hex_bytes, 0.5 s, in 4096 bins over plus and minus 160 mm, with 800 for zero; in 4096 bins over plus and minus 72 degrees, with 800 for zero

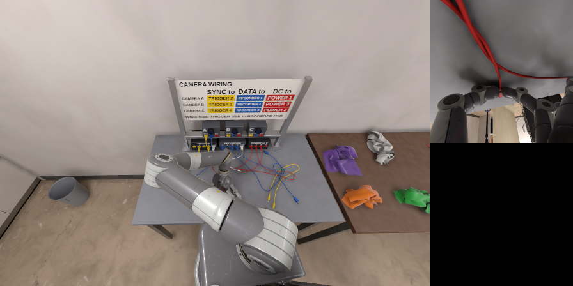R 30 980 344, -9 86 -50, 92 -12 -38, 4, tips 0 -16 159, 30 126 156, 0 11 161, -30 122 159. Base. Camera 988, 0 79 62, 100 0 0

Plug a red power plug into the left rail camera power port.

79E81A75082B7F7849FF480080080080080080080080080080080C7FC800800800
